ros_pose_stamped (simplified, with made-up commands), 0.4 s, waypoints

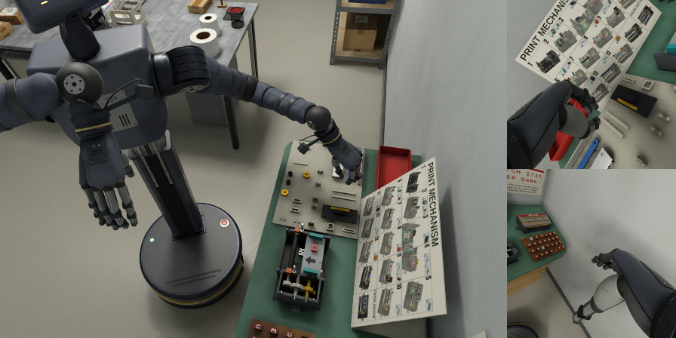R 434 73 476, 0 0 -100, 100 0 0, 96, tips 15 -12 123, 21 106 124, 4 106 125, -13 107 122, -28 104 102. L 269 631 116, 4 11 -99, -82 -56 -9, 13, tips 15 -33 123, 24 -61 125, 6 -62 125, -10 -40 65, -21 -39 59. Base. Camera 861 269 1020, -61 7 -79, 22 97 -8
right_pose: {position: {x: 0.4343, y: 0.0732, z: 0.4763}, orientation: {x: -0.707, y: -0.707, z: 0.000, w: 0.000}}
right_gripper: {position: 0.0960}
right_thumb: {thumb_x: 0.0149, thumb_y: -0.0121, thumb_z: 0.1231}
right_index: {index_x: 0.0211, index_y: 0.1057, index_z: 0.1242}
right_middle: {middle_x: 0.0039, middle_y: 0.1063, middle_z: 0.1253}
right_ring: {ring_x: -0.0125, ring_y: 0.1067, ring_z: 0.1216}
right_little: {little_x: -0.0282, little_y: 0.1044, little_z: 0.1022}
left_pose: {position: {x: 0.2690, y: 0.6313, z: 0.1159}, orientation: {x: -0.883, y: 0.465, z: 0.009, w: 0.057}}
left_gripper: {position: 0.0132}
left_thumb: {thumb_x: 0.0154, thumb_y: -0.0333, thumb_z: 0.1232}
left_index: {index_x: 0.0235, index_y: -0.0612, index_z: 0.1251}
left_middle: {middle_x: 0.0062, middle_y: -0.0618, middle_z: 0.1247}
left_ring: {ring_x: -0.0098, ring_y: -0.0404, ring_z: 0.0653}
left_little: {little_x: -0.0212, little_y: -0.0392, little_z: 0.0591}
base: {forward: 0.0000, left: 0.0000, turn_left: 0.000}

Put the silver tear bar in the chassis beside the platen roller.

right_pose: {position: {x: 0.4345, y: 0.0733, z: 0.4762}, orientation: {x: -0.707, y: -0.707, z: 0.000, w: 0.000}}
right_thumb: {thumb_x: 0.0149, thumb_y: -0.0120, thumb_z: 0.1231}
left_pose: {position: {x: 0.1808, y: 0.7308, z: 0.0610}, orientation: {x: -0.963, y: 0.263, z: -0.010, w: 0.060}}
left_gripper: {position: 0.0150}
left_thumb: {thumb_x: 0.0146, thumb_y: -0.0318, thumb_z: 0.1248}
left_index: {index_x: 0.0235, index_y: -0.0620, index_z: 0.1258}
left_middle: {middle_x: 0.0062, middle_y: -0.0619, middle_z: 0.1257}
left_ring: {ring_x: -0.0097, ring_y: -0.0404, ring_z: 0.0665}
left_little: {little_x: -0.0213, little_y: -0.0393, little_z: 0.0592}
